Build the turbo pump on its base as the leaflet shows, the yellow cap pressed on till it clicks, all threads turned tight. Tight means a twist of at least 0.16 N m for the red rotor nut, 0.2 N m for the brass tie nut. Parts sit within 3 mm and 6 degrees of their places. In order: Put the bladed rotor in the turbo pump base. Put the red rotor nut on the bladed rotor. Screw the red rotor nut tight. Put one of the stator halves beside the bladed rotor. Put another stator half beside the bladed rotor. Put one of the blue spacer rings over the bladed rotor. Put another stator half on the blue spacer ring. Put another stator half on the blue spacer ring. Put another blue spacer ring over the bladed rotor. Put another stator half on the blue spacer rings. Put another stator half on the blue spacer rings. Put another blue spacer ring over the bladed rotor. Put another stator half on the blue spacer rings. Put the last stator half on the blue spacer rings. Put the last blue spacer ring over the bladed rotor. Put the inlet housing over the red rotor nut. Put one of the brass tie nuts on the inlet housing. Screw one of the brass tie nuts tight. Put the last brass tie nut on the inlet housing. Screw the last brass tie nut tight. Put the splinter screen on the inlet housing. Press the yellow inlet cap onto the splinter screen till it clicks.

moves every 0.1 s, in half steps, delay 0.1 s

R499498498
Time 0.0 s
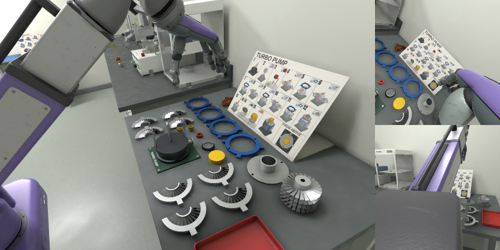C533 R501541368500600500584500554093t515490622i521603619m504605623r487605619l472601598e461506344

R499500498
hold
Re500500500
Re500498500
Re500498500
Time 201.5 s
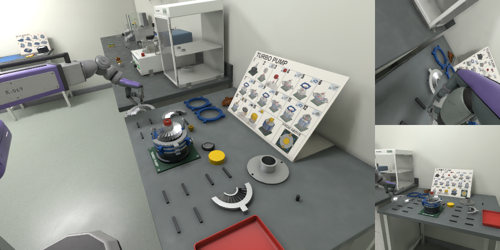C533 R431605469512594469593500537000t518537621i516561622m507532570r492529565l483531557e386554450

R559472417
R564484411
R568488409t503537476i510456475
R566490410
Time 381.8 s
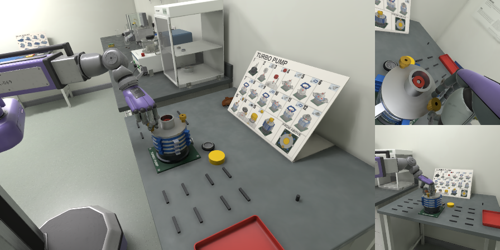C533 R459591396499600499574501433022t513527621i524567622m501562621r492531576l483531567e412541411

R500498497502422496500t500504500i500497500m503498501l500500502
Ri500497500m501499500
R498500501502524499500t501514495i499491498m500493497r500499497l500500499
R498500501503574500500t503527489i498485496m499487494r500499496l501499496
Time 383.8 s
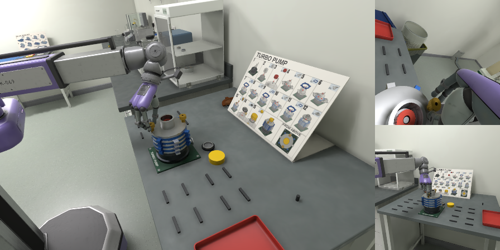C533 R459591396499600500448500415025t513527621i524568623m506566622r491531573l483531562e446541419

R497498500500404500500m500501501l499500502
R497498500499388498500t502500501i499501500r500501503l499500502
R498498501500384497500m501501500r500501503l499501506
R497498502500384497500
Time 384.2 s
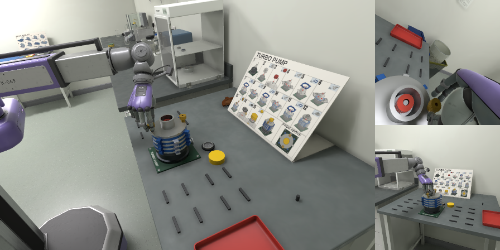C533 R459591396499600500499500400027t514526622i524568623m506568622r491531575l482531564e432541421

R497496500500386497500l500501505
R497498500500386497500
R497498500500386497500t500504500i500497500m500498501
R497498500500386497500t500505500i500495500m500496501
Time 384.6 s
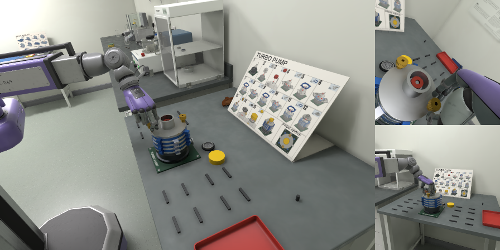C533 R459591396499600500569501428028t515526622i523569623m507568622r491532578l482532570e413541412

R499496498500410497500t500505500i500495500m500496500
R500496497502450496500t501504499i500498500
R500498500503506498500t502520493i499490498m499490496r500499497l501500499
R500500500502562499500t505534483i498482494m499483492r500499496l501499496
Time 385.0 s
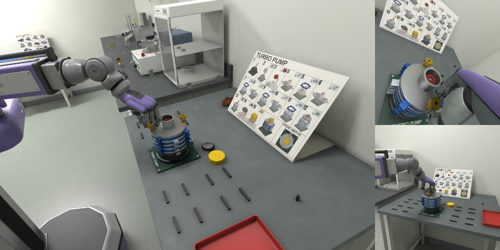C533 R459591396500600499598500479021t515529622i523565623m507565623r491532578l482532570e406541400

R500500500500598500500t505537480i497480493m499482491l502499496
R501498502500612500500t506534482i497481494m499484493r500499496l502499496
R503498500499614498500t507532484i497482495m499486494r500499496l501500496
R503498500497616500500t507529486i497483495m499487495r500499496l501499496
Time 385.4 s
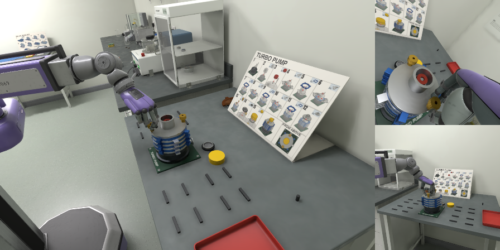C533 R459591396500600501574501433015t512533621i524564623m506562622r492531575l483531565e411542411

R502498499498616501500t507524490i497487497m500491497r500499496l501499496
R502498499498616501500t507518493i498491498m500494498r500499496l501500496
R502498499498616501500t503509497i499495499m500497499r500500499l500500499
R503500498500614503500t499501500i501500500m500500499r500501502l500500502
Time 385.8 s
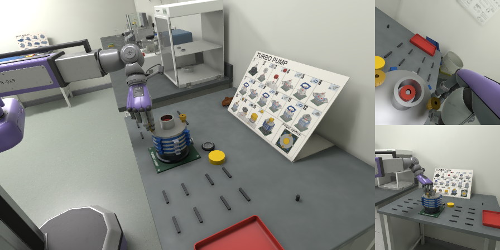C533 R459591396501600500506500400016t513532622i523563623m506561622r492529570l484530560e428541421

R503498498500592503500t499501500
R502498499500550503500t500501500i500501500m500501500
R499498498500496500500t501501499i500502500l500501501
R499500498500440500500t501500499i500502500m500501500
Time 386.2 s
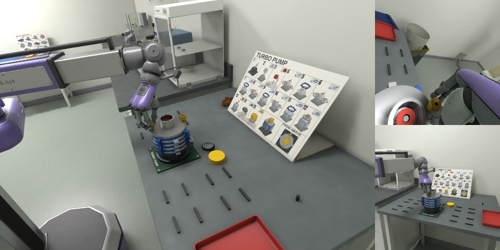C533 R459591396500600500449500414019t511529622i524564623m506564622r492530572l484530562e445541420

R497498500500404500500t502496499i500505500m500504500l500501501
R497498500500388500500t503496500m500506500r500500502l500500504
R497498500500386500500t503497500i500503500r500500504l499501506
R497498500499386498500t502499500m500502500r500501504l499501506
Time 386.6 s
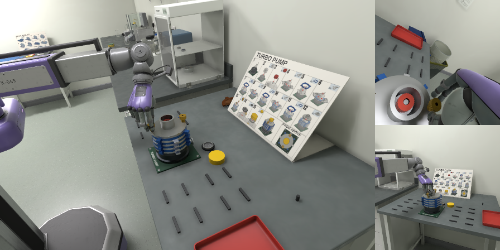C533 R459591396499600500500500400027t513526621i524568623m506568622r492530573l483531563e431541421

R498498501500386497500t501501500l499501505
R498498501500386497500m500499500r500501502
R499498498500388497500t500503501i499495500m500497501l500501502
R499498498500388497500t500504500i499493499m500496500
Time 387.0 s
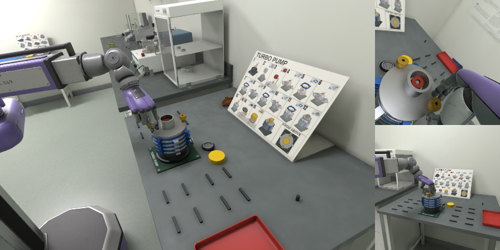C533 R459591396499600500570501428029t515526621i524569623m506570622r492532577l482532569e413542412

R499496498500410497500t500504500m500495500
R499496498502450496500t500505500i500497500m500495500
R499498498503506498500t501508498i500496500m500497499r500499499
R499500498502560499500t503523491i498487497m500490496r500499496l501499497
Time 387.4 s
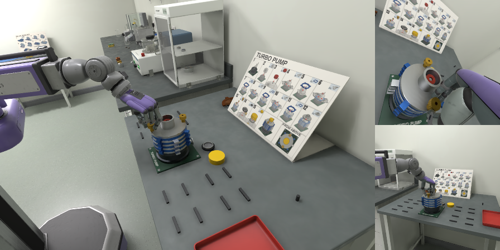C533 R459591396500600499598500479021t515529622i524564623m506564623r492532578l482532570e406542400

R500500500500598500500t503528487i498484495m499488494l501499496
R501498502500612500500r500499496l502499496
R502498499500616500500t504528487i497482495m499486494r500499496l502500496
R502498499498614501500t506530486i496482495r500499496l501500496
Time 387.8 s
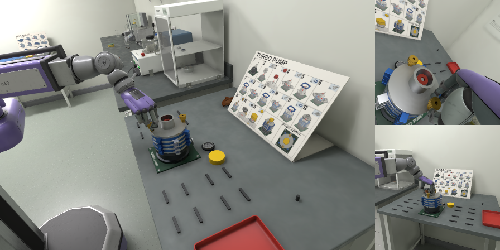C533 R459591396500600500580500440016t514532621i524563623m506562622r492531575l482531567e411542411

R500498497498616501500t507528487i496483495r500499496l501499496
R499498498498614501500t506524490i497487496m500491496r500499496l501499496
R499498498498614501500t503513496i499494499m500496499r500500499l500500499
R500498500500614503500t499501500i501500500m500501500r500501502l500501502
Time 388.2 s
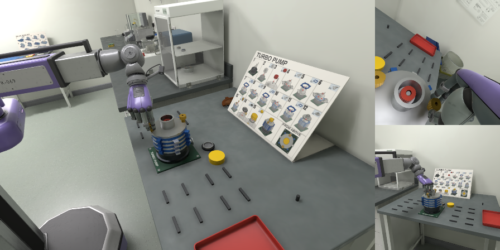C533 R459591396501600501506501400016t513531622i524562623m505561622r492529570l484530561e428541420

R502498499500592503500t499500500
R499498498500552503500t500500499i500501500m500501499
Rt501500499l500500501
Rt501500499i500502500m500500499
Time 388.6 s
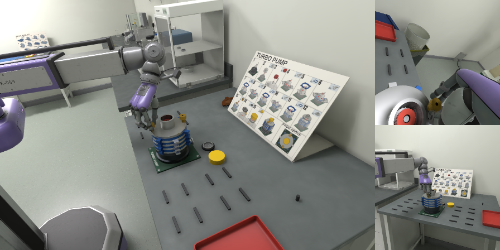C533 R459591396501600500451500413019t512529622i525562623m505564622r492530572l483531563e445541420

Rt501496499i500505500m500504500l500500501
Rt502496500i499507500m501506501r499500502l500500503
R500500500500484500500i499505499r499501503l499501506
R500500500500446500500t502500501i499502500r499501503l499501506
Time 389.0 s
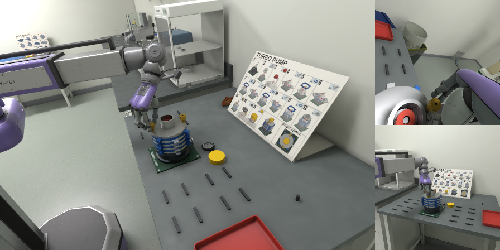C533 R459591396500600500448500415027t513526621i524567623m505567622r492530573l483531564e445541420

R499498498500408500500m500500501r500501502l500500504
R497498500500390500500r500500502l500501502
R497498500500386500500t500501500l500501502
R498498501500386497500
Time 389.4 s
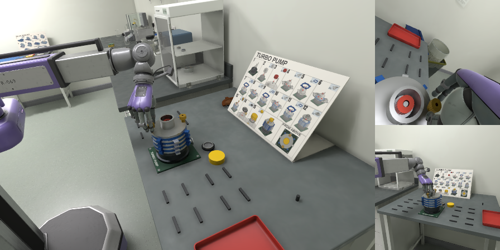C533 R459591396499600500496500400029t515525622i523570623m506569623r491532578l482532569e432542421

R497496500500386497500
R497498500500386497500
R497498500500386497500t500503500i500493500m501496500
R497498500500386497500t500505500m501494500
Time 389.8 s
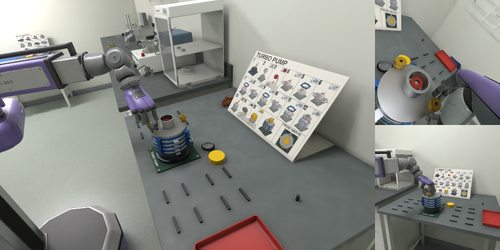C533 R459591396499600500559501419028t515526622i523570623m506569623r491532579l482532570e414542413

R499496498500402497500
R502496499500442497500t500504500i500498500
R500496500502494499500t501510497i499493499m499495498r500499498l501500500
R498498501502552499500t502522491i498487497m499489495r500499496l501499497
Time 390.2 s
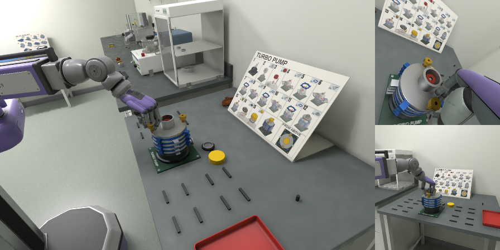C533 R459591396499600499598500479020t515529622i524564623m507564623r491532579l482532570e407542400

R498500501500590500500t503528488i498485496m499487494l501499496
R500498500500610500500t503523490i498487496m500490495r500499496l502499496
R500498500500614500500t503519492i498489497m500491496r500499496l502500496
R500498500500616500500t503517494i498490498m500492497r500499496l501500496
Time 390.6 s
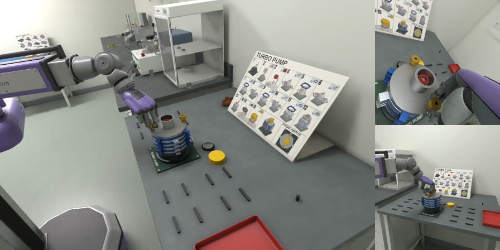C533 R459591396499600500582501443016t514531622i524562623m506562623r491531575l482531567e411541410

R500498500498614501500t503517494r500499496l501499496
R500498500498614501500r500499496l500499496
R500498500500614503500t502511497i499495499m499495498r500500498l500500499
R500498500500614503500t501502500i500499500m500499500r500500501l500501502
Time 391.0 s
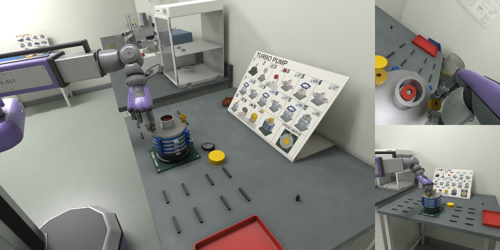C533 R459591396501600501510501400017t514530622i524562623m507562622r492529571l484530561e427541420

R500498500500598503500t501500500i500501500m500501500r500501503
R500498500500558503500i500502500
R500498500500506503500t501500499m500501499
R498498501501450502500t500499499i500502500
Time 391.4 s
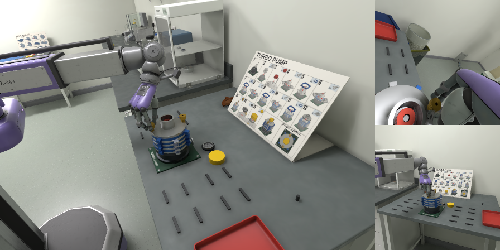C533 R460591396500600500450500414020t514529622i524563623m506565623r492530573l483531562e445541420

R497498500501410502500t500496500i500504500m500503500
R497498500500390500500t500496500m500504500
R498498501499386498500t500498500i500503500l500500501
R498498501500386497500t501500500i500502500r500500502l499500502
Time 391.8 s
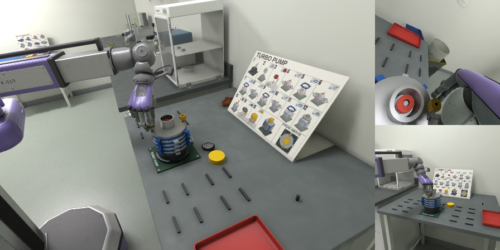C533 R459591396499600501496501400026t514526622i524567623m506567623r492530573l483531563e432541421

R497498500500386497500r500501503l499500502
R497498500500386497500r500501503l499500502
R497498500500386497500t501503500i500495499m500498500r500501503l500501507
R499498498500386497500t500505500i500494499m500496500l500501506
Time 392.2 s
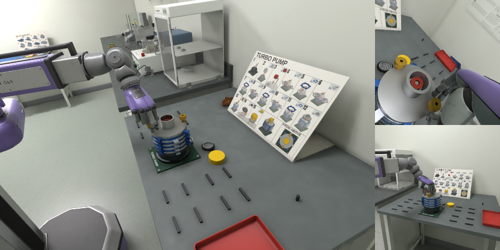C533 R459591396499600500559501419028t514526622i524569623m506569623r492531575l482531564e414541413

R500498497500402497500i500495500
R500496497500442497500t500504500m500496500
R499498498502494499500t500504499i499500500m500499500
R500500500502552499500t502521492i498492497m499491496r500499497l501500498
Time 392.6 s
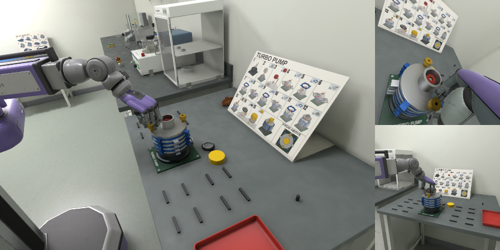C533 R459591396499600499598501479021t515529622i524564623m506565623r492531578l482532570e407541401

R500500500502590499500t504535482i497483494m499484492r500499496l501499496
R500498500500608500500t506536480i498481493m499483491r500499496
R502498499500612500500t507537479i497480493m499483492r500499496l501499496
R502496499497614500500t507537478m499482491r500499496l502500496
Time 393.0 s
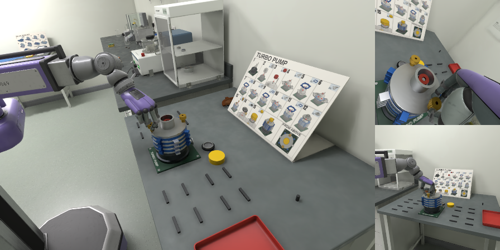C533 R459591396499600501576501435016t514532621i524563622m506563621r492531575l483531567e411542410

R502496499497616500500t506535480i497481493m500484492r500499496
R500498497498616501500t505532483i499483494m501487494r500499496l501500496
R500498497500614503500t502519492i499490497m501492497r500500498l501500499
R500498497500614503500t501504499i499499500m499498499r500500501l500500501
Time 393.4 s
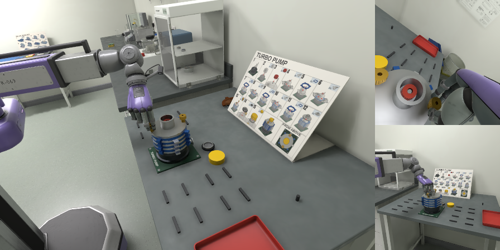C533 R459591396501600501510501401015t515532621i524563622m505562621r492529571l484531562e427542420

R500498497500598503500t501500500i498501500m499500500r500501502
R500496497500558503500t501500500i499501500m499500500l500500502
R499498498500524503500i499501500m499501500
Rt501500499i499502500l500500501
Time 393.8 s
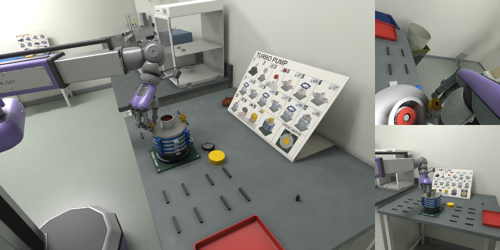C533 R460591396500600500450500413020t514530622i522565622m504564622r492530572l484531563e445541420

Rt501498499i499504500m500503499
R499498498500496500500t501498499i500504500
R499498498502466499500i500502500m500501500
R500498500502424499500i500499500m500499500
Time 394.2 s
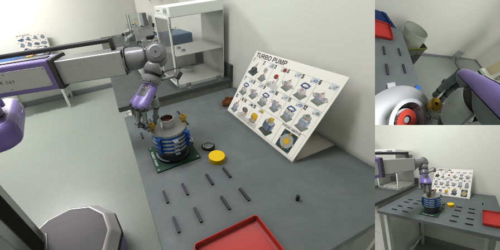C533 R459591396500600500448500414024t515528621i522568622m504566621r492530573l483531563e446542420

R498498501500396500500t500498501i501499500m501500501r500500502l500500503
R497498502500386500500m502502501r499501503l500500504
R496498501500386500500m502503501r499501503
R497498500500386497500i501501501r499501503l499500503
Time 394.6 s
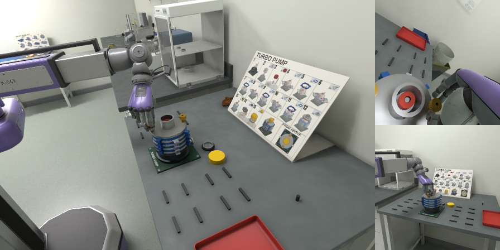C533 R460591396499600501506501400026t515526621i523568622m505566622r492530575l483531565e430541421

R497498500500384497500
R497498500500386497500t500501500i501501500l499502504
R498498501500386497500t500504501i500497500m501497501
R499498498500388497500t500505500i500493499
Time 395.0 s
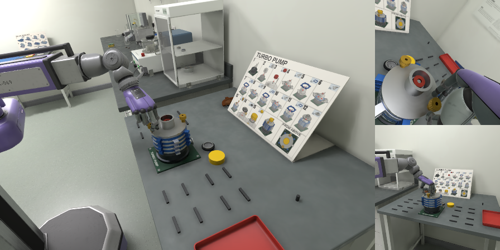C533 R459591396498600500567501426028t515525622i523569623m506568622r491531578l482531568e412542411

R499496498502420496500t500505500m500496500
Rt500503499i500497499m500498499
R500496500502524499500t501518494i499491498m499492497r500499497l501500498
R500498500500574500500t504532485i497483495m499485493r501499496l502499496
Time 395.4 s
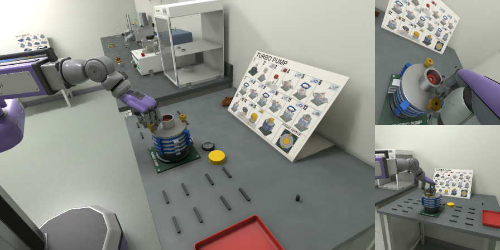C533 R459591396499600499598501480021t515529622i524564623m506565623r491532578l482532570e407542400

R500498500500604500500t506541476i496477492m499480490
R500498500500612500500t506538478m499482491r500499496l502499496
R499498498500616500500t506536480i498478493m499483492r500499496l501499496
R499498498498614501500t505533483i499480494m500485493r500499496
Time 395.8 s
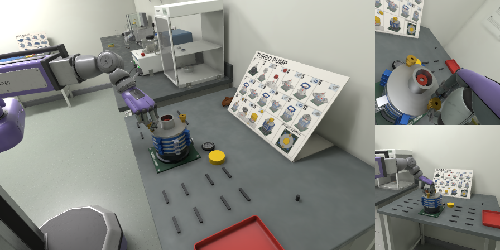C533 R459591396499600501577501436016t515532621i522563623m506562622r492531575l483531567e412541412

R500498497498614501500t504527487i499483495m502489495r500499496l501500496
R502498499498614501500t503520492i497489497m501493497l501500497
R502498499498614501500t501509497i500495499m499497499r500500499l501500500
R500498500500612503500t501501500i501501500m499499500r500501502l500500502
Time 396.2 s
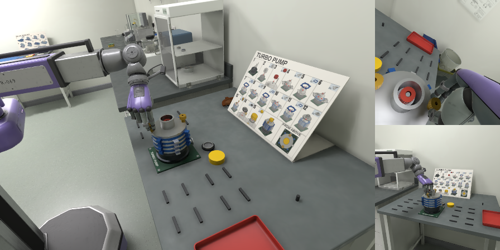C533 R459591396500600501510501401016t514532621i524562623m506562622r492529571l483530562e430541421

R499498498500580503500t501500500m499500500
Ri500501500
R499498498501476502500t501500499i500501500m499500499l500500501
R499498498501426502500t501499499i500503500m499502499
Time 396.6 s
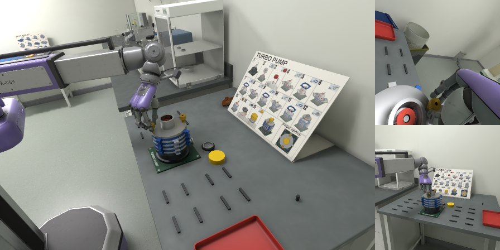C533 R459591396501600500449500414019t513529622i525564623m505564622r492530572l483530563e445541420

R497498500500396500500t502495499i500505500m500506500r500500501l500500502
R498498501500386500500i499504500m501506501r500500503l499501504
R498498501500386500500t501497500m502504501r499501503l499501505
R498498501499386498500t500500501m502501501r499501503l499501505
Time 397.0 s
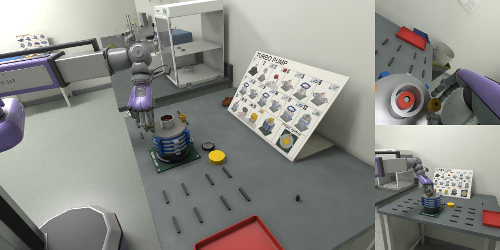C533 R459591396499600501506501400028t515525621i525568623m504568622r492530574l483530565e429541420

R497498500500386497500t500501501m501499500r500501502l500501502
R497498500500386497500t500500501m501500500r500500502l500501503
R497498500500386497500t500503500i500496500m500497500
R499498498502390496500t500505500m500496500l500501502
